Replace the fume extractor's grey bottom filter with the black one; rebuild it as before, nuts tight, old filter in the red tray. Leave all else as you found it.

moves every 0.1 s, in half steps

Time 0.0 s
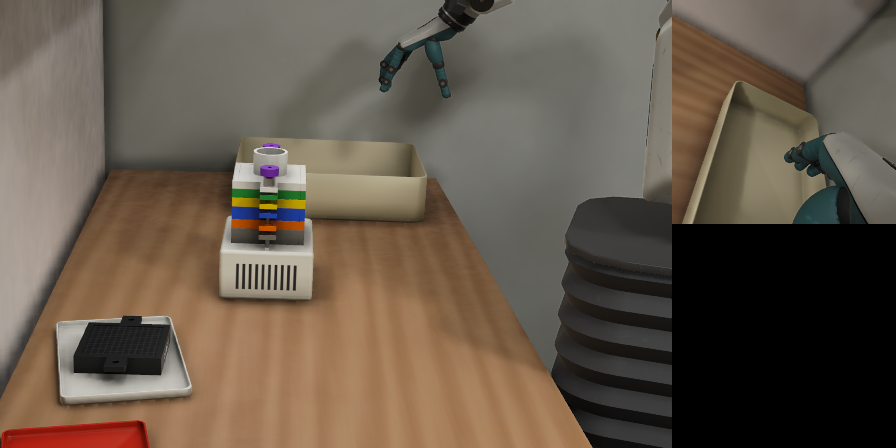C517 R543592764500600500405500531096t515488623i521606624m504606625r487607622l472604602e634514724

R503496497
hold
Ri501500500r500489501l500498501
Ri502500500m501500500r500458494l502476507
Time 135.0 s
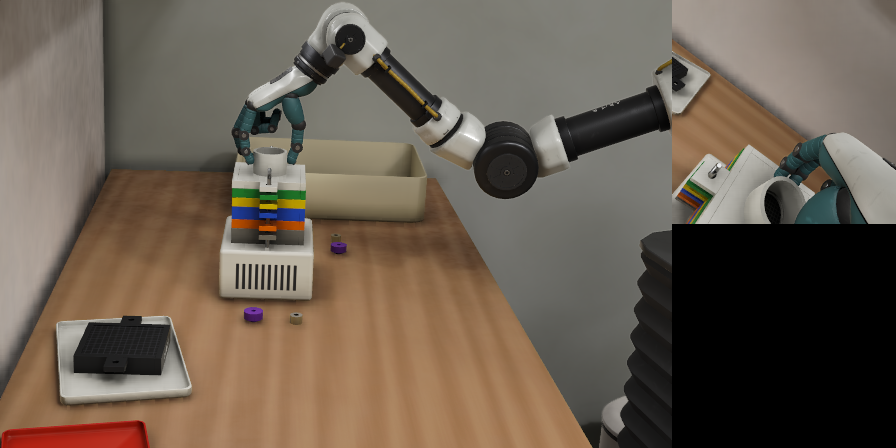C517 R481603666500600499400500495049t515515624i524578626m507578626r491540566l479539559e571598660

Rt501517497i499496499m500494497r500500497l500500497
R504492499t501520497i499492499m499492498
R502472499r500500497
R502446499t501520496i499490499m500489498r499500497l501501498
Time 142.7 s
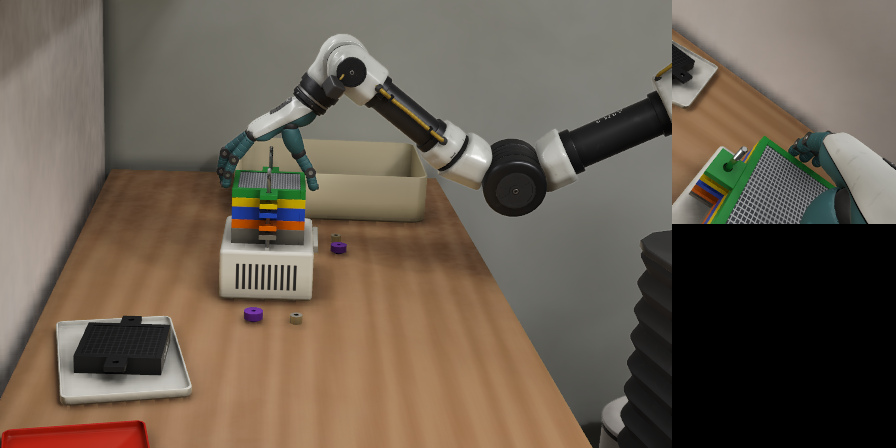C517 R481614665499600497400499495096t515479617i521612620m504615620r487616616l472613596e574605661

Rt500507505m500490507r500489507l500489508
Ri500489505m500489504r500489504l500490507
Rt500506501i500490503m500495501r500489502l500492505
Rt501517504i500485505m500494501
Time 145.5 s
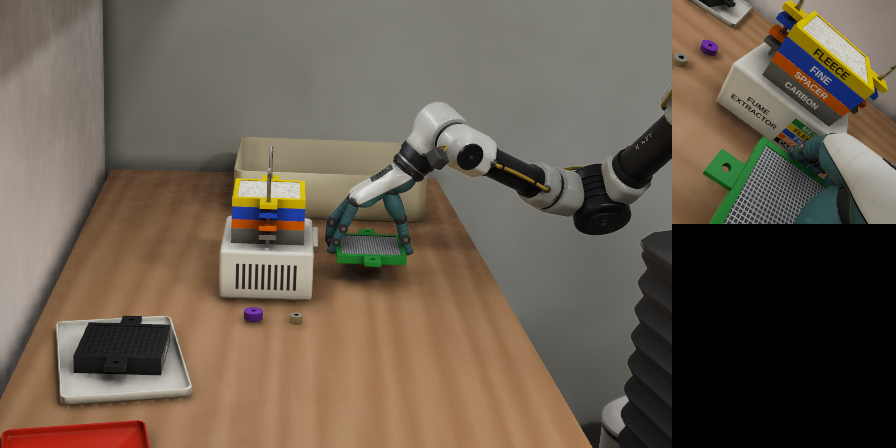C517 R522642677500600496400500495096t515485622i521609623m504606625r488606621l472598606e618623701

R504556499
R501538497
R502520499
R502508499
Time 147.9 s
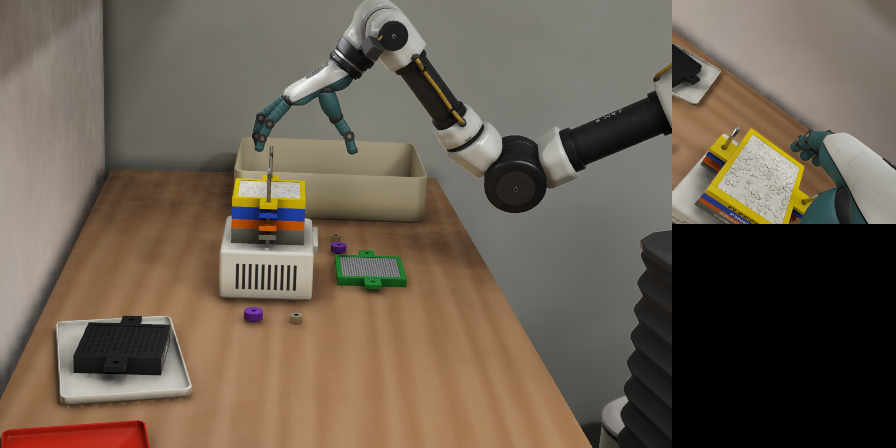C517 R492601668500600496400500494096t515476616i521618617m504619618r488619614l473612596e577606670

R416538472
R439534481
R466520489501500504500
hold
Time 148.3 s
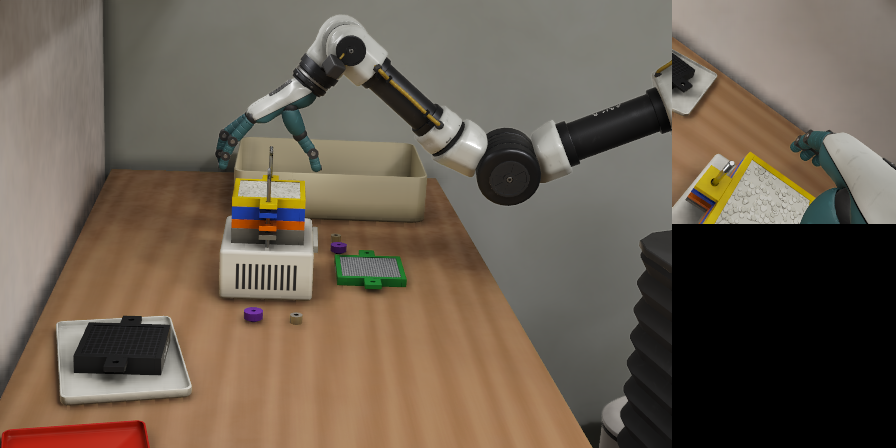C517 R481607665500600496400500494096t515476616i521618617m504619618r488619614l473612596e572601661

hold
hold
hold
R502512499
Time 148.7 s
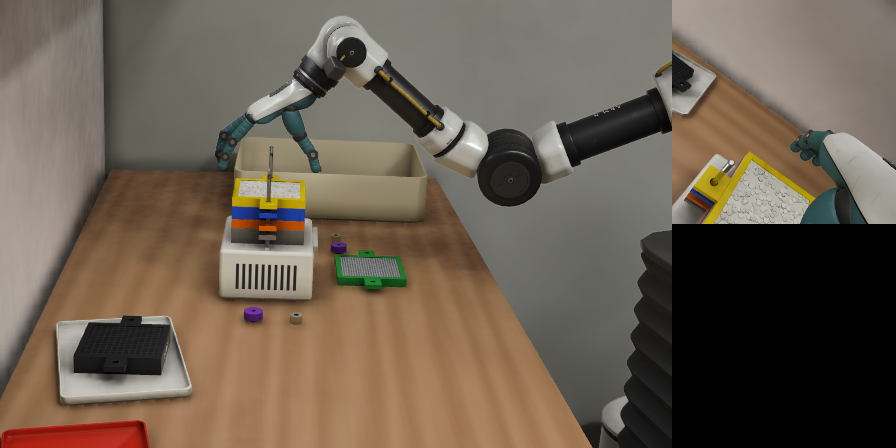C517 R481607665499600496400499494096t515476616i521618617m504619618r488619614l473612596e572601661

R504526499500502500500
R506536498
R504532499
R504530499
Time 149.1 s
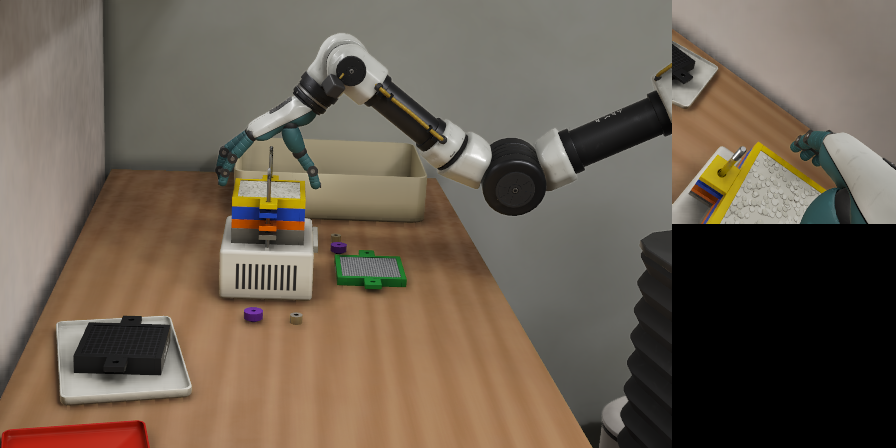C517 R481614665499600496400499495096t515476616i521618617m504619618r488619614l473612596e574605662

R504524499
R504514499
hold
hold
Rt500502501i500493504m500493504r500494504l499492506
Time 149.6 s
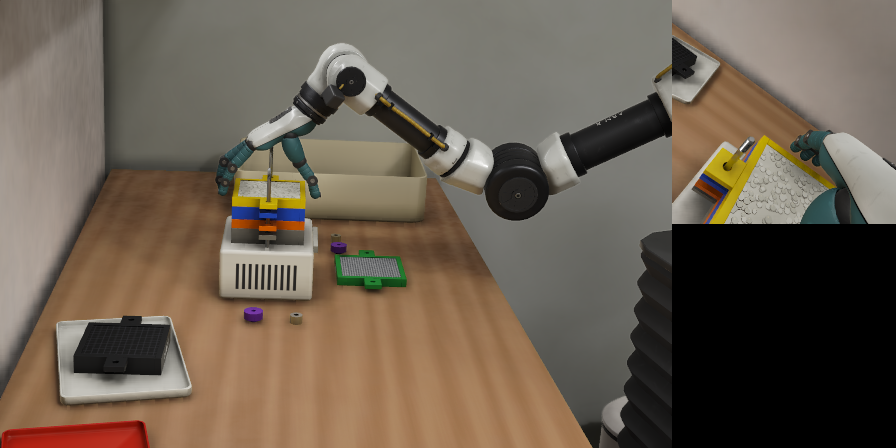C517 R481618665499600496400499495096t515476616i521618617m504619618r488619614l473612596e576607662

Rt500512507i500487508m500487507r500488507l499489508
Ri500487507m500487506r500488507
Ri500487505m500488503r500488504
Rt501509503i499496502m500501500r500495501l501500500
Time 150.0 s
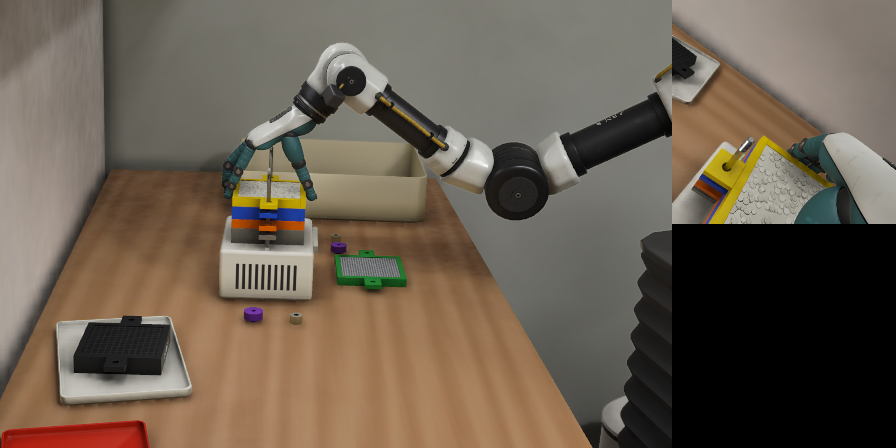C517 R481617665499600496400499495096t514481621i522609623m504607624r488606621l472602604e575607662

Rt501522506i499491503m500499500r500498501
Rt501535506i499486503m500496500r500496501
Rt500537505i499480505m500493501r500494501
R502496499r500495501
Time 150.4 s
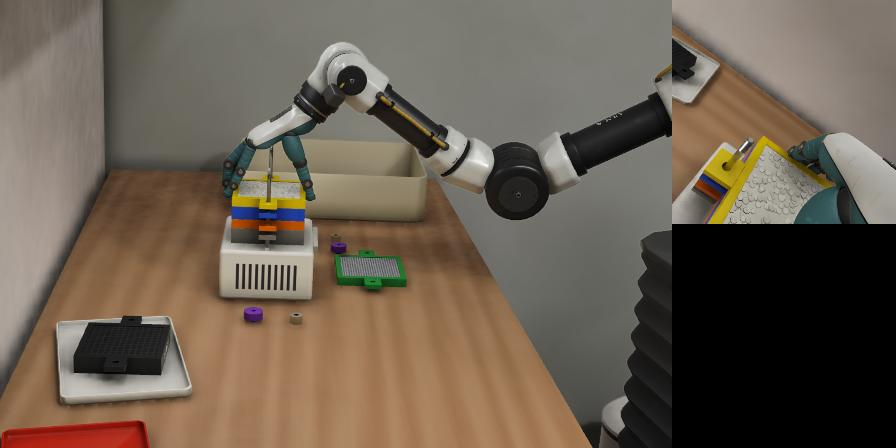C517 R481617665499600496400499495096t515485622i521610622m504607624r487606621l472603603e576607662

R502478499i500480505m500493501r500495501
R502456499i500480505r500494501
R502430499
R503418497
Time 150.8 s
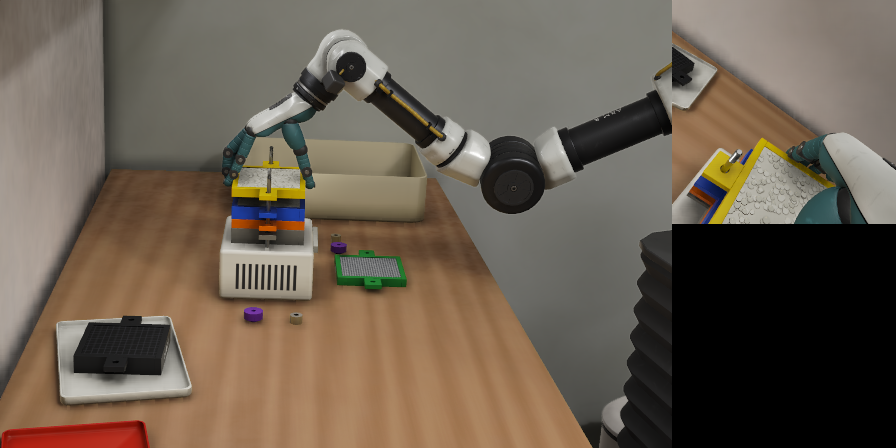C517 R481611665499600496400499495096t515485622i521609623m504606624r487606621l472603603e573603661

R503414497
R507418497
R523428504t499535505i499481505r501493502
R546446513
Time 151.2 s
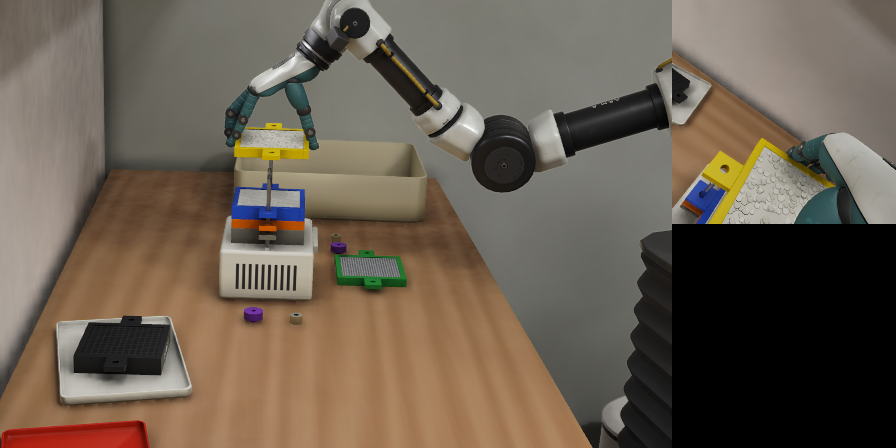C517 R482595665499600496400499495096t515484622i521609623m504606624r487606621l472603603e569595661

R571480522
R592510529
R599536530t499535505r501495501
R597550529
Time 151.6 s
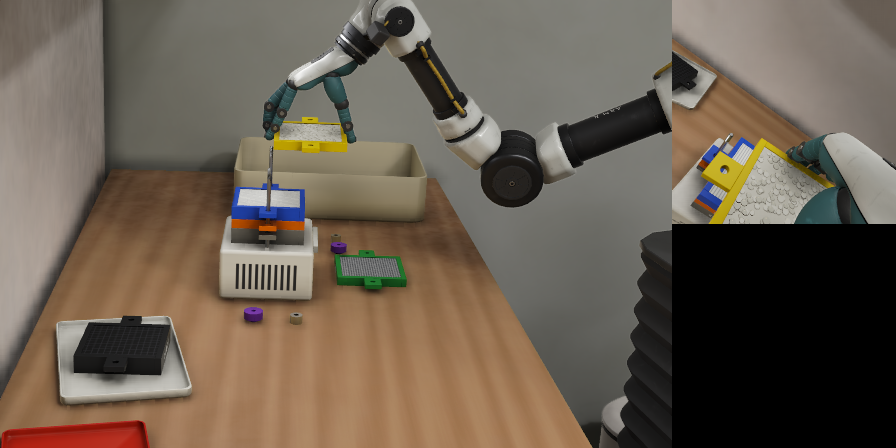C517 R498596670499600497400498495096t515484621i521609623m504606625r488605622l472603603e577606672

R589562526
R581572522
R569582518
R557592515
